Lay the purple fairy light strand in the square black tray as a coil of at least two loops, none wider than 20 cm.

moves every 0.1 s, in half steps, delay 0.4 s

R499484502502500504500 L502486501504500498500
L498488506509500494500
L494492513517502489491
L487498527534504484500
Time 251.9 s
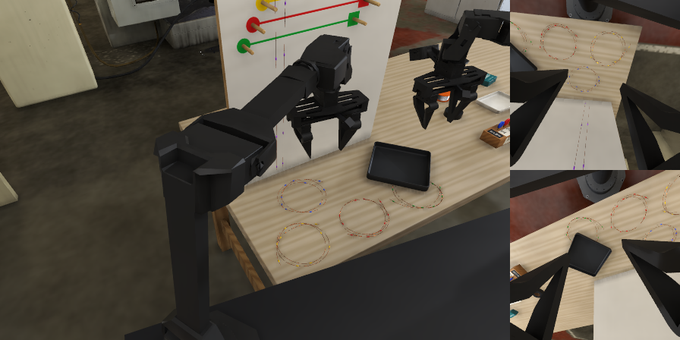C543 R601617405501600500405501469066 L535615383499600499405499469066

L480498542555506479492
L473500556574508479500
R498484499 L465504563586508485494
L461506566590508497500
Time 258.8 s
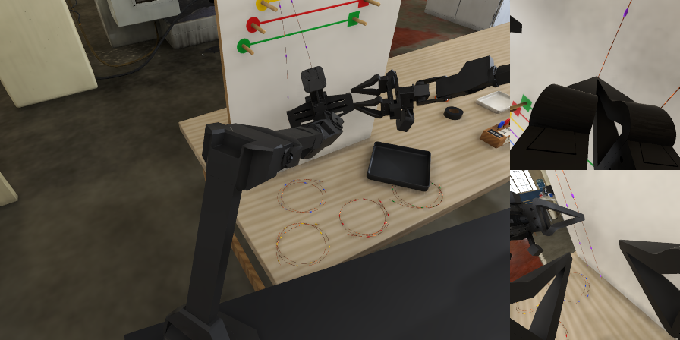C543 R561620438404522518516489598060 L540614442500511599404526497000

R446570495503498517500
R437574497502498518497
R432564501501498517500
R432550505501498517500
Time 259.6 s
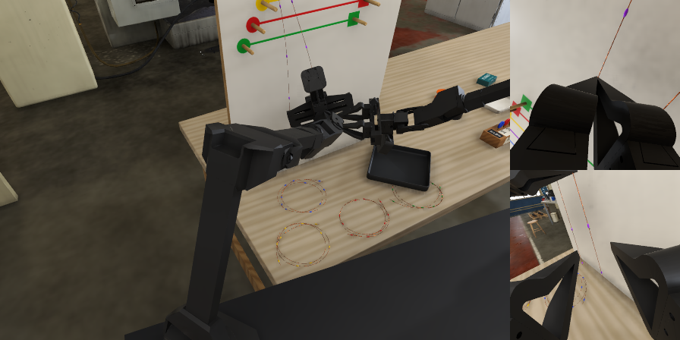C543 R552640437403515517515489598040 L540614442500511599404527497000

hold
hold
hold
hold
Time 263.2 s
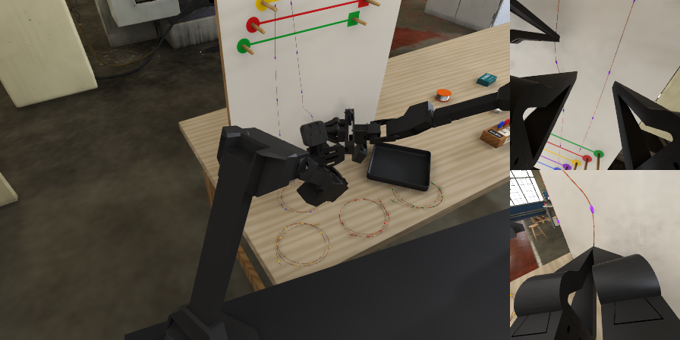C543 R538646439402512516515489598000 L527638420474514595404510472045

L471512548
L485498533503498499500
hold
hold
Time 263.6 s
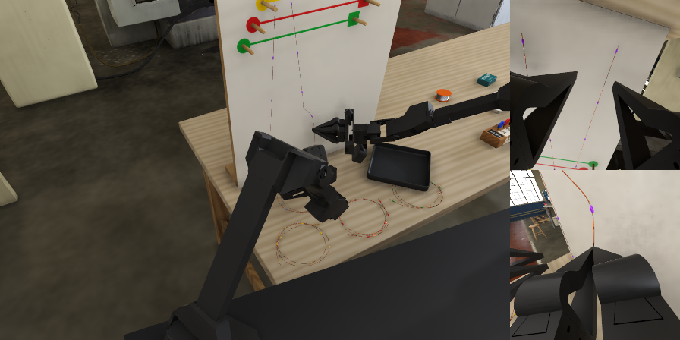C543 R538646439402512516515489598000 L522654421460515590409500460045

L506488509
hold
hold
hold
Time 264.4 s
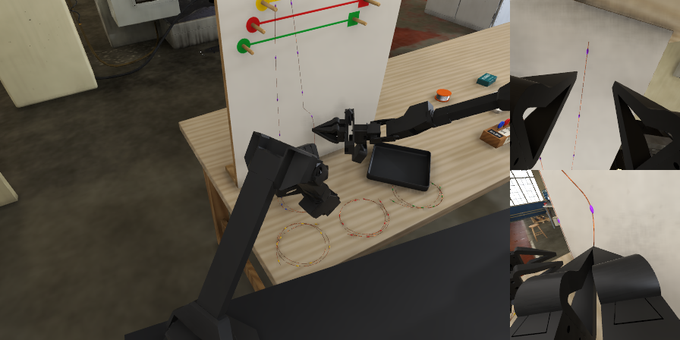C543 R538646439402512516515489598000 L519656425458515589409499458045

hold
hold
hold
hold
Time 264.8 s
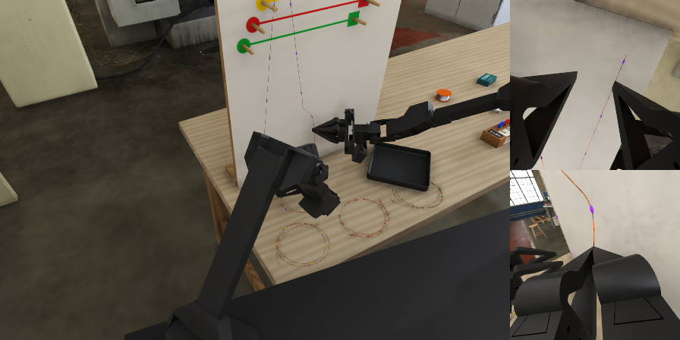C543 R538646439402512516515489598000 L519656425458515589409499458045

hold
hold
hold
hold
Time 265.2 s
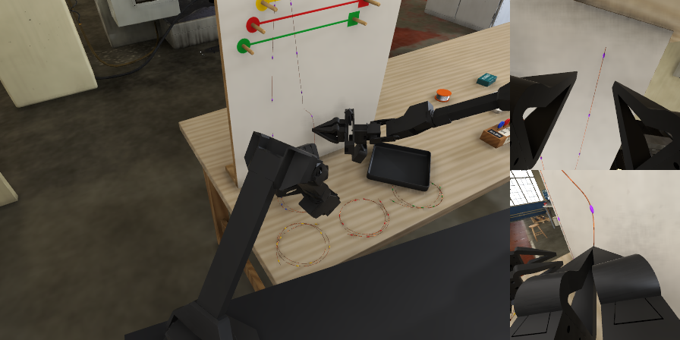C543 R538646439402512516515489598000 L519656425458515589409499458045

hold
hold
hold
hold
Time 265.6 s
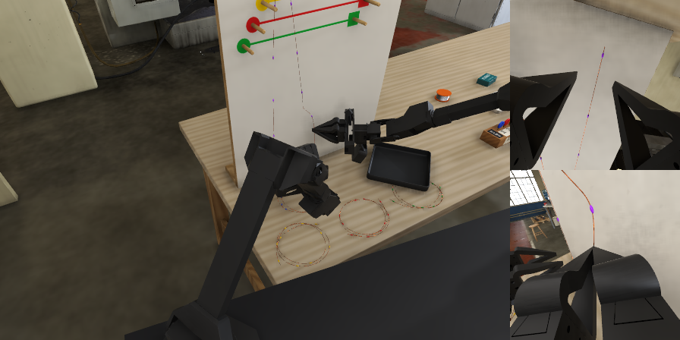C543 R538646439402512516515489598000 L519656425458515589409499458045

hold
hold
hold
hold
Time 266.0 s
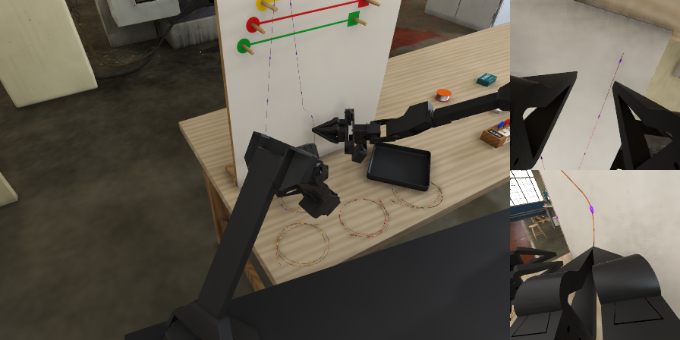C543 R538646439402512516515489598000 L519656425458515589409499458045

hold
hold
hold
hold
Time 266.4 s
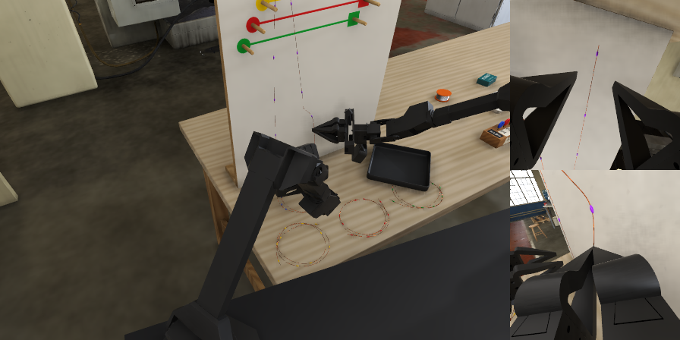C543 R538646439402512516515489598000 L519656425458515589409499458045

hold
hold
L499490509504502498506
L490494512504502498516
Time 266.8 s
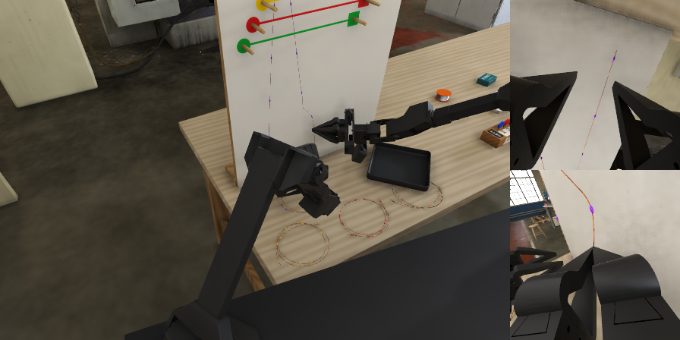C543 R538646439402512516515489598000 L519656425458515589409499458045

L476500522
L465506532
L462508540
L470504542
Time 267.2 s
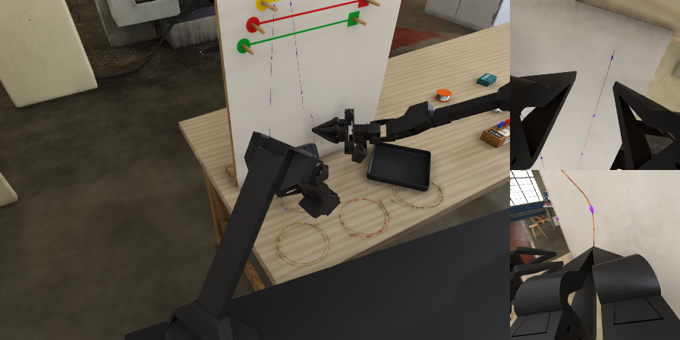C543 R538646439402512516515489598000 L519656426458515590409499458060

L482496541
L492490533
hold
hold
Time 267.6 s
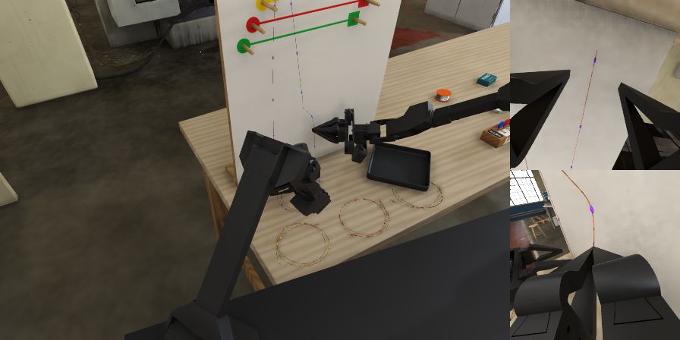C543 R538646439402512516515489598000 L514659430458515590409499458061

hold
L506486509503500499460
L506486509503500499460
L504486508503500499460
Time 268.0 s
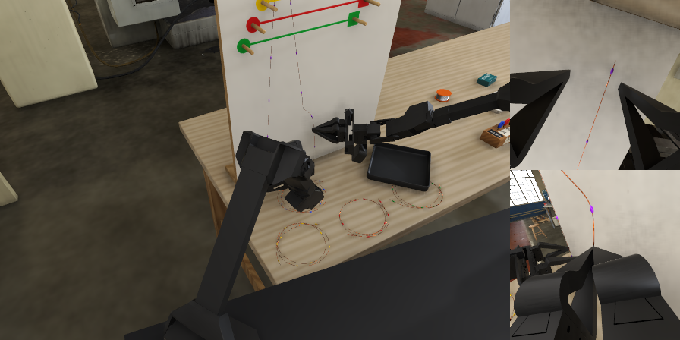C543 R538646439402512516515489598000 L511660433458515590409499458061

L504486508504502498472
hold
hold
hold
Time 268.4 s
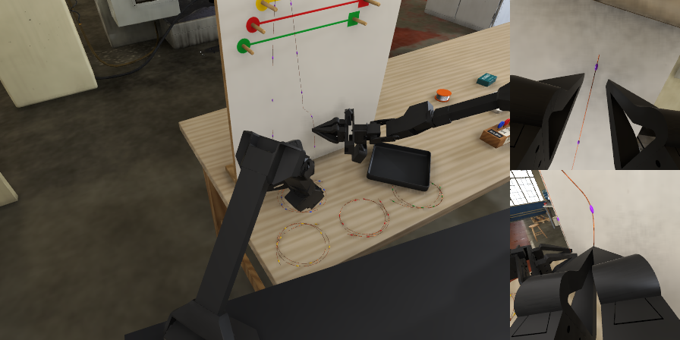C543 R538646439402512516515489598000 L511660434458515590409499458020

hold
L501486506
L497484501503498502500
L493482493502496504500
L483478479500494507500
L474476466499492509500
L473468465499492509500
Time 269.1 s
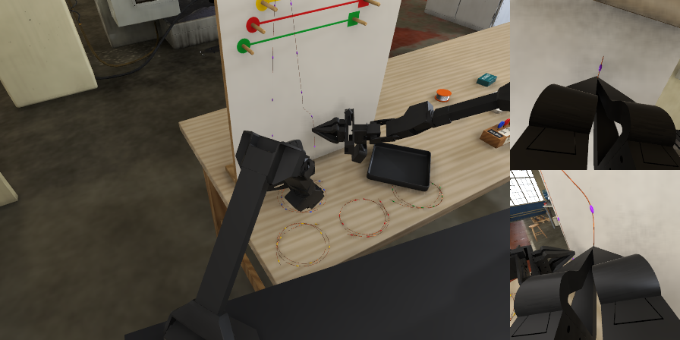C543 R538646439402512516515489598000 L512660434459515590409499458000

L478458471501492506500
L488458482
L497462493504498501500
hold
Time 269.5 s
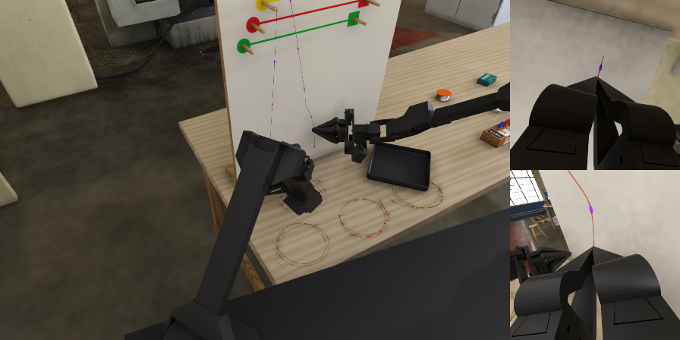C543 R538646439402512516515489598000 L508661430455516588411493456000

hold
hold
hold
hold
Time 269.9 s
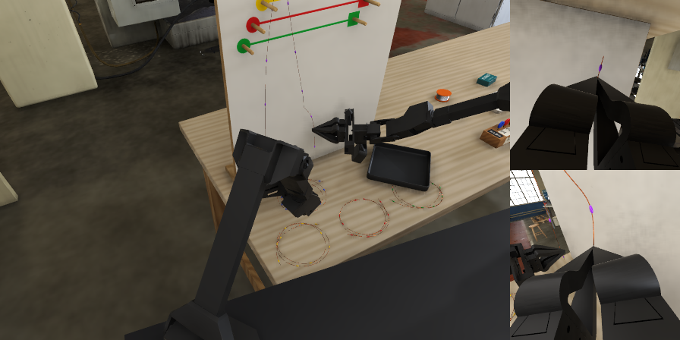C543 R538646439402512516515489598000 L505660427452516586412490454000

L503466502
R501476498501500503500 L496464495504502498500
R512474496500500500500 L486460486500504500500
R529472488497500493500 L466450468491506503500
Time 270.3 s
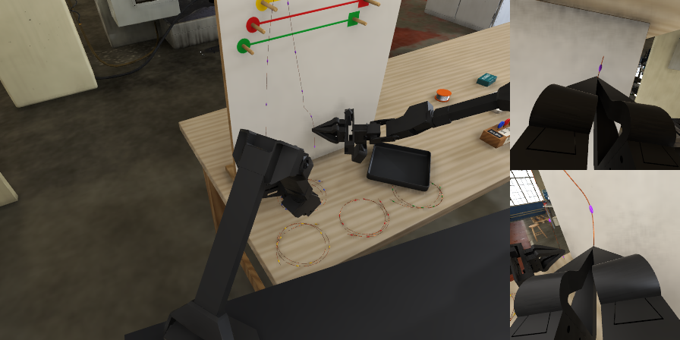C543 R538646439402512516515489598000 L505660427452516586412489454000

R547456483497500491500 L440440449480510506500
R562436479496500488500 L413430428469512511500
R572430478495500485500 L395424412463514512500
R579430478495500482500 L386426401460516514500
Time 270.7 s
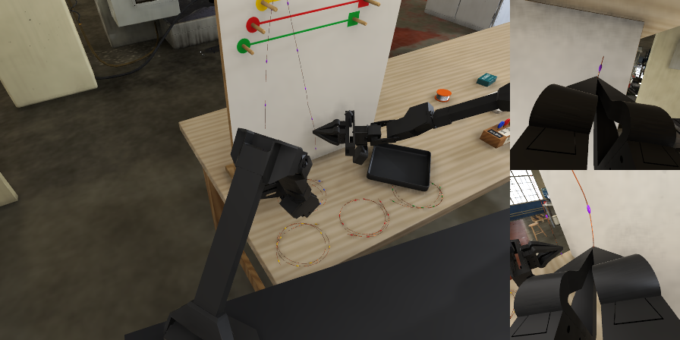C543 R539649439402514516514490598000 L504660425453518587412487455000

R585428477497500479500 L386428393460516514500
R589428475500500478500 L389424388459516511500
R590426473503500478500 L395418387462514511500
R586426471507500478500 L405412394463514509500
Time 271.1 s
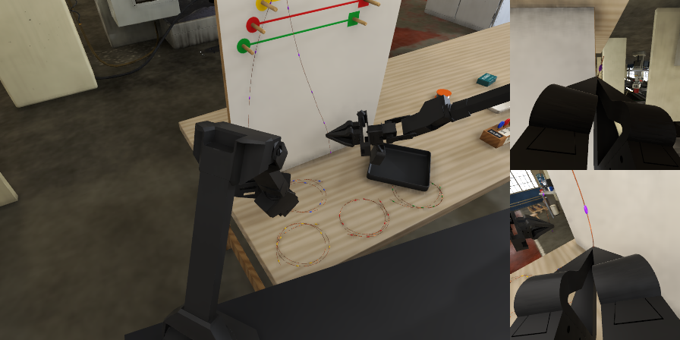C543 R549647434404526514513494599000 L491652413457531585411473465000

R581428467509498479500 L415410401467512507500
R575428466512498479500 L429408408472510503500
R570428463513496480500 L443406412478506497500
R566426462515494481500 L451406415482504495500
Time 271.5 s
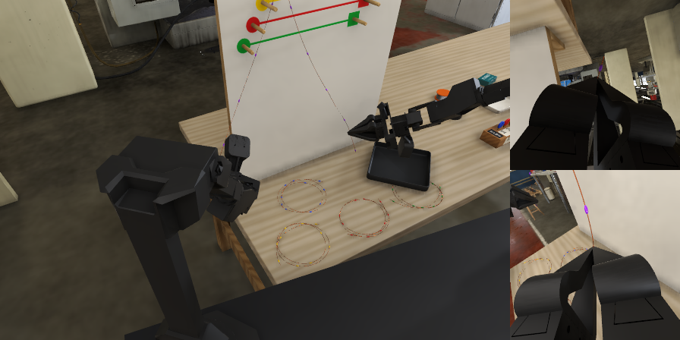C543 R563642429409540513513497599000 L472641396460548578412456482000

R565422459516492479500 L454402417483504493500
R566418462517490478500 L453394419483504493500
R571408461518490476500 L454382417481506492500
R576400454520488473500 L459368418479512491500
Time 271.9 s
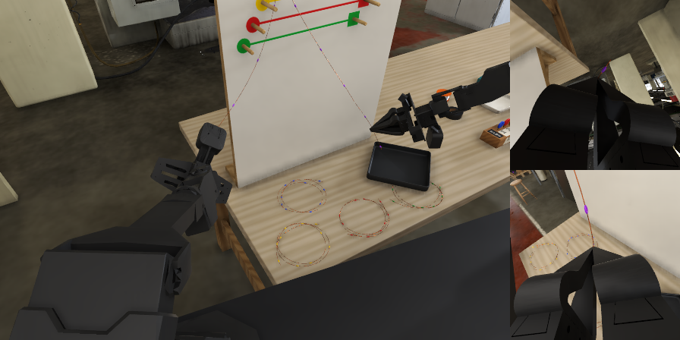C543 R575635423416553513512495599000 L460628381462560570416446500000

R581390450518488469500 L469350420481518490500
R584384450517488468500 L482338421481526490500
R582374451517488468500 L491332422481532490500
R581370450514490468500 L495336420478536493500
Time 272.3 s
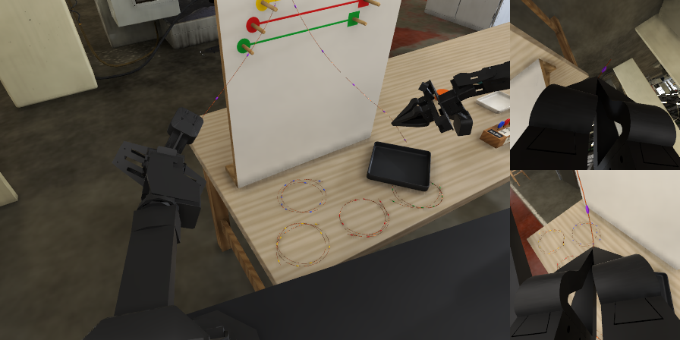C543 R585626417424563513509491599000 L451614367464570562417445514000

R579392446514488468500 L486376419476540496500
R577426445514486468500 L470428418472542503500
R560470468512484467500 L439488440470540509500
R534504499508486462500 L409536471470536513500
